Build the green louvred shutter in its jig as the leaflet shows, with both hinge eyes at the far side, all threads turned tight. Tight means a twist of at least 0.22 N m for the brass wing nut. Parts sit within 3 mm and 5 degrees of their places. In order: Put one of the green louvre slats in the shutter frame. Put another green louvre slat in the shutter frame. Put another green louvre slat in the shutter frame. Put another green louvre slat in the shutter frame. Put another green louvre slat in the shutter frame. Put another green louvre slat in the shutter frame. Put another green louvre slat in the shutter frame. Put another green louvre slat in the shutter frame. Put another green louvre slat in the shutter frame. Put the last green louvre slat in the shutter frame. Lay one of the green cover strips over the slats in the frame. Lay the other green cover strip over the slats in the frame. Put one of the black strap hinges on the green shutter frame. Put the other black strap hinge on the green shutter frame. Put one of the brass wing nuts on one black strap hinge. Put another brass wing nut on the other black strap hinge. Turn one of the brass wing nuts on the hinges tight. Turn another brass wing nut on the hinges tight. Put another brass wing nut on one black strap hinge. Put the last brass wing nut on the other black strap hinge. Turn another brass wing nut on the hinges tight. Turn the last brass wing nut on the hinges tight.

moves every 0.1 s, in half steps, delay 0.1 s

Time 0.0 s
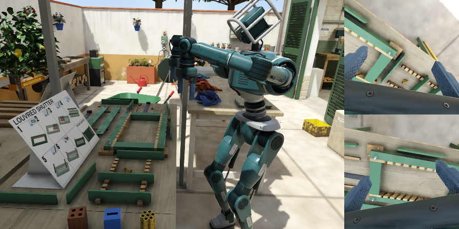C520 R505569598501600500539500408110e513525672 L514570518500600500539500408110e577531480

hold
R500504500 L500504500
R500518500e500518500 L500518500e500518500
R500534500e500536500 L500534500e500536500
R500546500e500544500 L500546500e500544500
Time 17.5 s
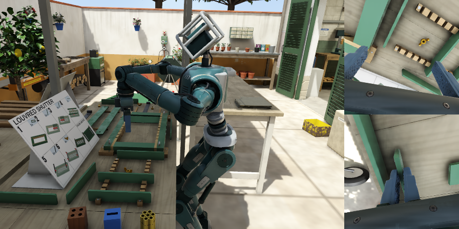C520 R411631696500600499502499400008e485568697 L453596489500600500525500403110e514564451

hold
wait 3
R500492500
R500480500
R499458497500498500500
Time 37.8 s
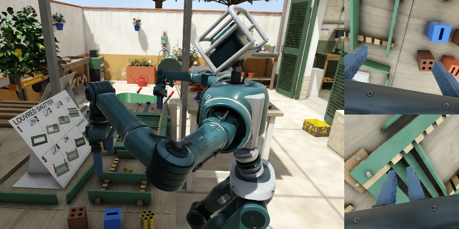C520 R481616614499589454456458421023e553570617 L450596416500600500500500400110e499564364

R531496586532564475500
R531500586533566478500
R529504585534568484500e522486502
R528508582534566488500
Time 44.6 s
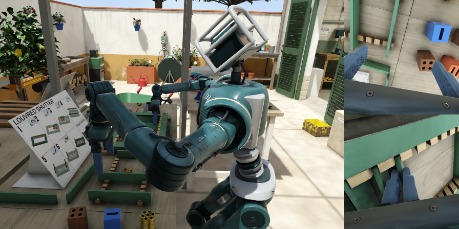C520 R475631582499576435500435424007e550577616 L450596416500600500500500400110e499565364

R499500502500500500509
hold
hold
hold
R501498503
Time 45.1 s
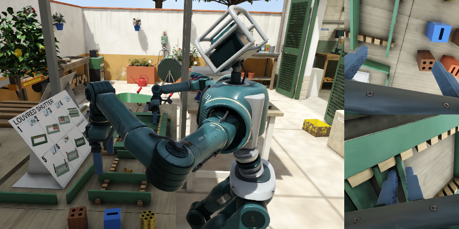C520 R475631583499576435499435424016e550577616 L450596416500600500500500400110e499565364

R501494506
R499488509
R500480514502498501500
R502470523503496502500
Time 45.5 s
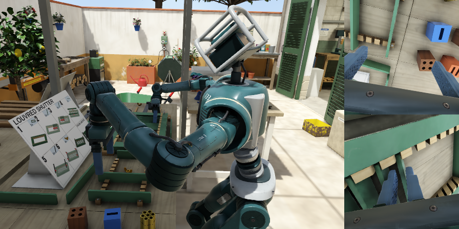C520 R475629584499576435500435424016e550576616 L450596416500600500500500400110e499565364

R509464527506488509500
R517464525513476517500
R525470521520462525500
R534480514526450533500
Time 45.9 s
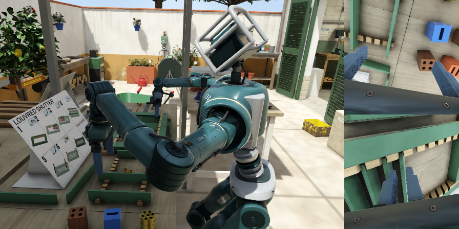C520 R477622589499580439512440421016e552574616 L449596416500600500500500400110e499565364

R537488512530442535510
R539494510530436531500e535484508
R539496510531434527500
R539498510530434524500
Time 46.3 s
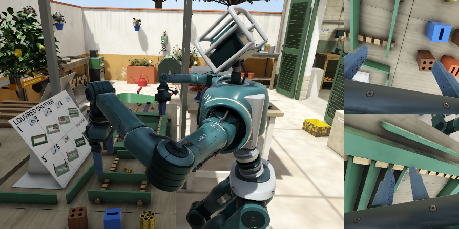C520 R486619592500592461564470429026e561571618 L450596416500600500500500400110e499564364

R540498511532432520500
R539498510533432516500
R536498511529432511500
R534500510526438507500
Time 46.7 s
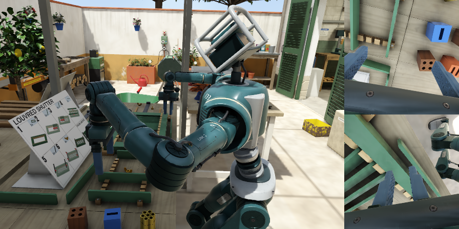C520 R495619595500599485594495467026e568570618 L450596416500600500500500400110e499564364

R528500508521450504500
R518500505514468500500
R510500504508482498500
hold
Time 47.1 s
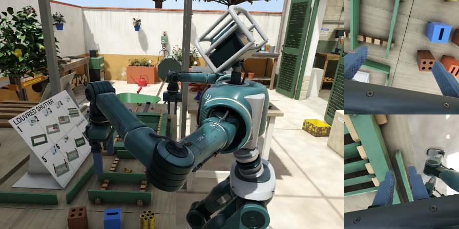C520 R500619596500600498600500498026e572570618 L450596416500600500500500400110e499564364

hold
hold
R499508494500500500492
R498518489
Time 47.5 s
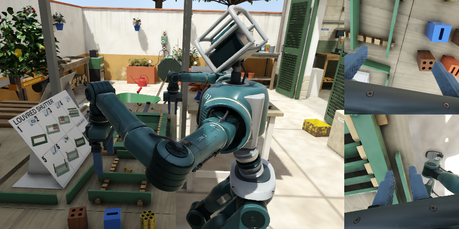C520 R501619596500600500600500501026e572570618 L450596416500600500500500400110e499564364

R496532483
R495540482
R495540485
R496534491
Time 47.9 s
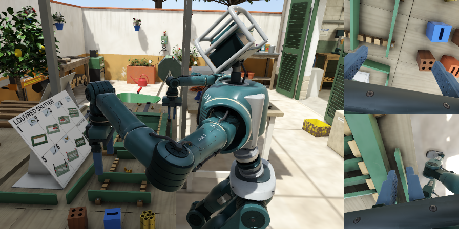C520 R500625593501600500600499501018e570571618 L450596416500600500500500400110e499564364

R499524497499500502500
R500514500
hold
hold
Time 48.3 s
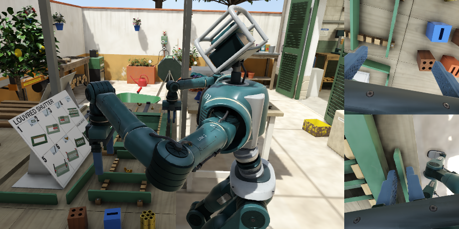C520 R499631592500600500600500501018e570572618 L450596416500600500500500400110e499564364

R500500500500500500482
hold
hold
hold
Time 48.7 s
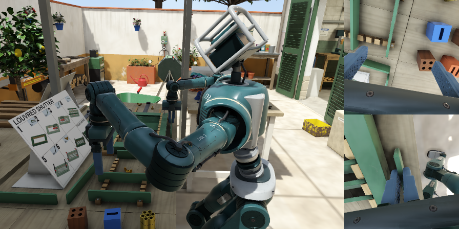C520 R499631592500600500600500501008e570572618 L450596416500600500500500400110e499564364

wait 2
R500492500
R500480500
R498462499498504499500
R494446498496510500500
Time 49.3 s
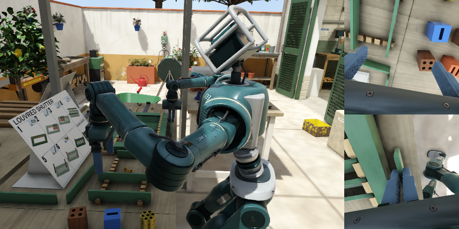C520 R499630592500600500600500501007e570572618 L449596416500600500500500400110e499564364

R486444496490524501500e496484500 Le500502500
R479450492483540501500
R471466489475556498500
R467484489470566495500
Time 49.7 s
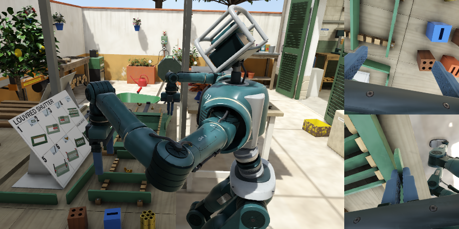C520 R497617591499600492598500482007e569569618 L450596416500600500500500400110e499565364

R464492489468568491500
R464496486465568487500
R464498486466566483500
R463500488467566481500
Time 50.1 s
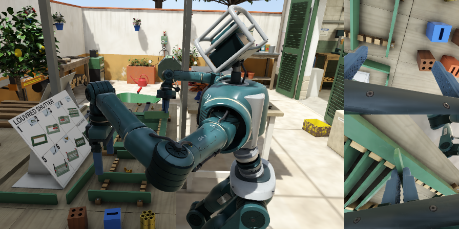C520 R489615588496595469577483438007e565570618 L450596416500600500500500400110e499565364

R463502488466566476500e481502500
R465504487465562473500e479500499
R467510489466556471500
R470516491469550471500
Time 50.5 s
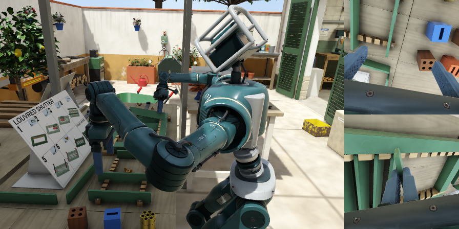C520 R481615586492585448533453418007e560571618 L449596416500600500500500400110e499565364

R478516493476536478500
R486514496487522487500
R494508498494510494500
R498502499
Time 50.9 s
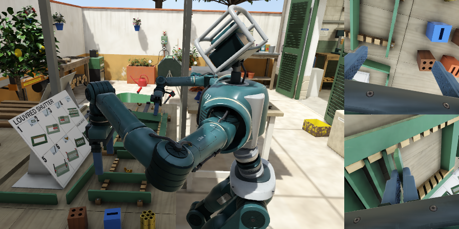C520 R476618584489576436501436423007e557573617 L449596416500600500500500400110e499565364

hold
hold
R499502497
R500506496
R502512489499500502500
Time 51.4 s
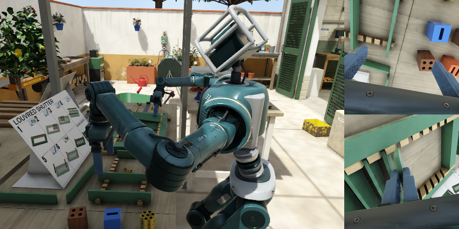C520 R475619584489576436500435424007e556573617 L450596416500600500500500400110e499565364

R501518484
R502520482
R504520483499498497500
R503516488499496494500
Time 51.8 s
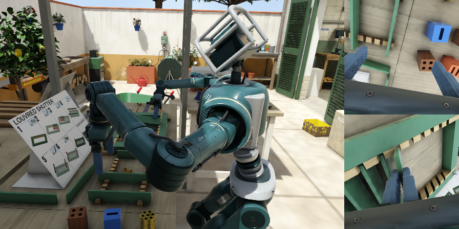C520 R475622581488575435500435424007e557574617 L450596416500600500500500400110e499565364

R501512491500494493500
R500514488501492491500
R500516486501492491500
R499522483500494493500
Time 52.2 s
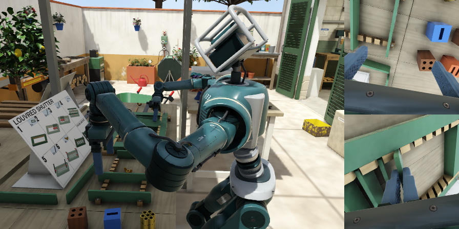C520 R475625579494575435500435424007e553575616 L449596416500600500500500400110e499565364

R498526480
R499522483
R499514487
R499506494
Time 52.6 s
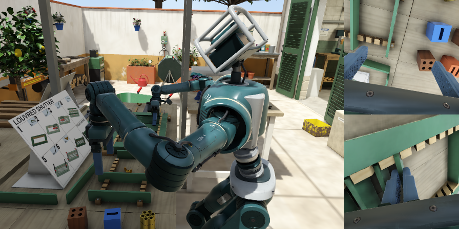C520 R475630574499576435500435424007e550577615 L450596416500600500500500400110e499565364

hold
hold
R500500500500500500510
R500500500500500500509
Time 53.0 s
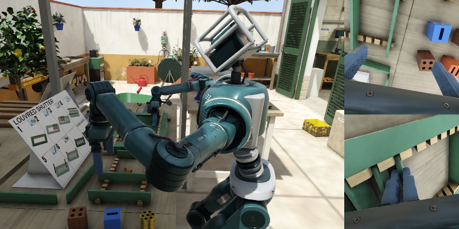C520 R475631573499576435500435424007e549577615 L450596416500600500500500400110e499565364

hold
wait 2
R501498503
R500492507
R498488511
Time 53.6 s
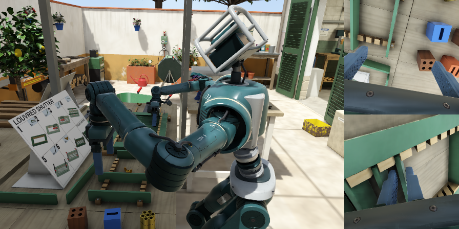C520 R475631574499576435500435424016e549577615 L450596416500600500500500400110e499565364

R499480513
R502470515502500501500e505482503
R504466500507500500500
R507464474512500500500
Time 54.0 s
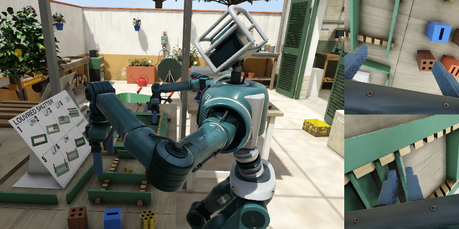C520 R475626577499576435500435424016e550575616 L449596416500600500500500400110e499565364

R510470443517500499500
R514480411522500500500
R517488392524500499510
R518492386526500500500e451478483
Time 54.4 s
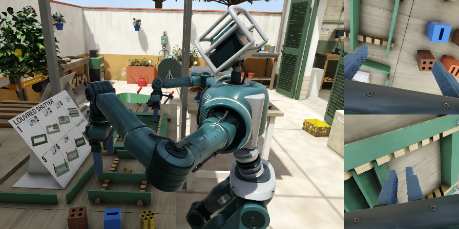C520 R477621568499583444499444417016e550572616 L450596416500600500500500400110e498565364

R518496386526500500500e437474476
R518496386526500500500e419470463
R518498386526500500500e408470451
R517498388526500500500e398468433
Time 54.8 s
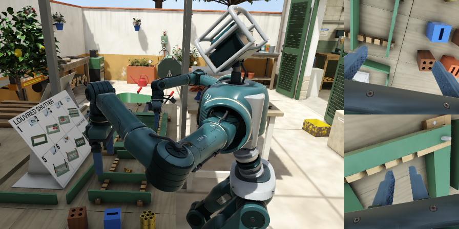C520 R481619543500592462499462408026e536566611 L450596416500600500500500400110e498565364

R517498388524500499500e395460415
R518500386524502499500e397462397
R518498390524502499500e408464384
R516498401523500501500
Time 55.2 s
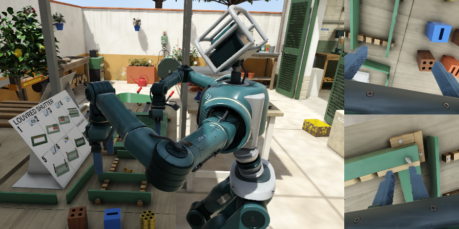C520 R485619514500599484499484401026e513558592 L450596416500600500500500400110e498565364

R513500420519500500500
R508500446512500500500
R505500470
R502500489502500501500
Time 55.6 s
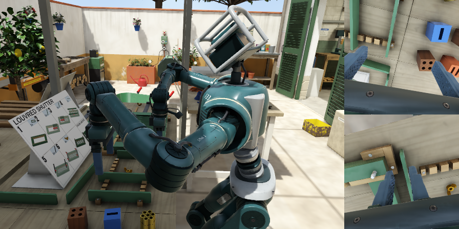C520 R487619497500600499499499400026e500553571 L449596416500600500500500400110e498565364

R501500498
hold
hold
R494508501498500499492
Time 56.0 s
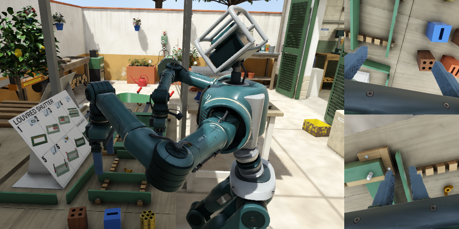C520 R488619495500600500499500400026e499552569 L450596416500600500500500400110e498565364

R491518504
R485530505
R482540505
R486540503
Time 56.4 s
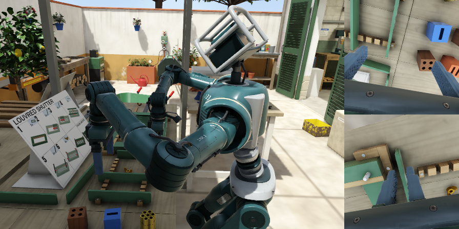C520 R485624496500600500499500400018e499555569 L450596416500600500500500400110e498565364

R492534502
R496524502
R500514500
hold
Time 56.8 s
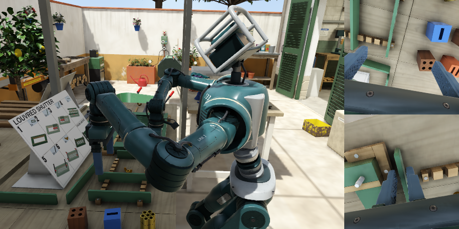C520 R484631497501600500499500400018e498559569 L450596416500600500500500400110e498565364

hold
R500500500500500500482
hold
hold
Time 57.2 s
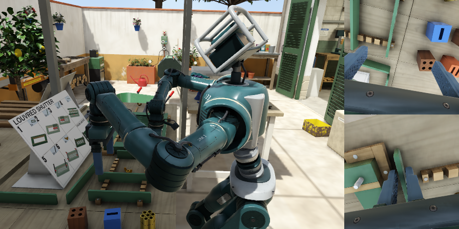C520 R484631496500600499499499400011e498560569 L450596416500600500500500400110e498565364

hold
hold
hold
R500492500
R500480500
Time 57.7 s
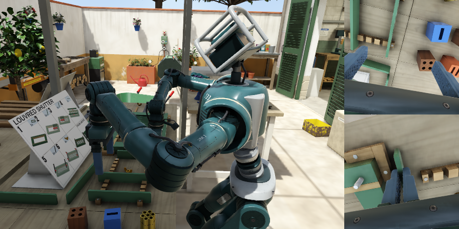C520 R484631496501600500499500400007e498560569 L450596416500600500500500400110e498565364

R499458502
R500438504e511460509
R499428521496500500500
R495430542490500501500
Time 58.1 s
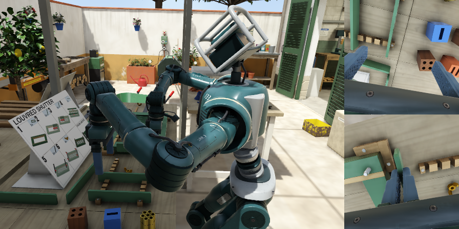C520 R484622497500600499499499400007e499555570 L449596416500600500500500400110e498565364

R493448571482500503500
R490468593476502504500
R489484607473502504500
R487492610473502504500
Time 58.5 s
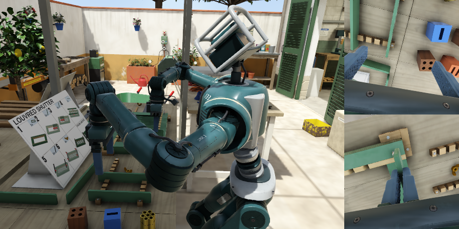C520 R482610515498599484498484401007e511554589 L450596416500600500500500400110e499565364

R485498614472502503500e607538592
R485502614472502503500
R486504615472502503500
R487508613472500503500
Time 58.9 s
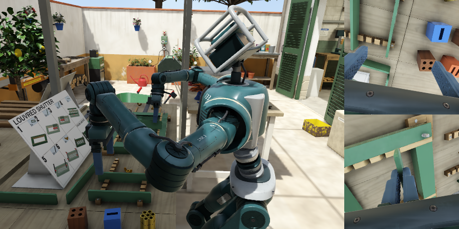C520 R479610540494592462498462408007e534563610 L450596416500600500500500400110e499565364

R486514612473500504500
R487518610473502504500
R489526600476502504500
R491534585481500504500e529512507
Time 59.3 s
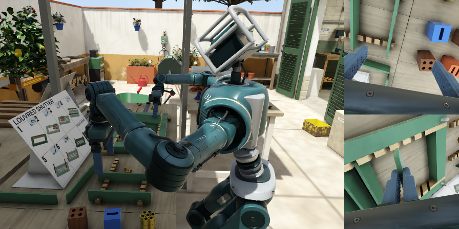C520 R476613564491582443499443418007e552570616 L450596416500600500500500400110e499565364

R492530557486500503500
R496522533492502502500
R499514513
hold
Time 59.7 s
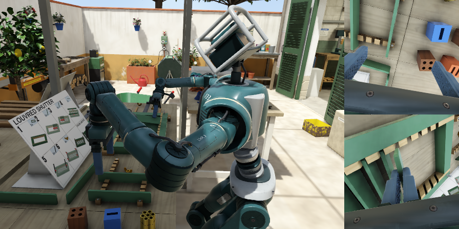C520 R475618575489576435500435424007e556573617 L449596416500600500500500400110e499565364

hold
hold
R499500497
R500504496
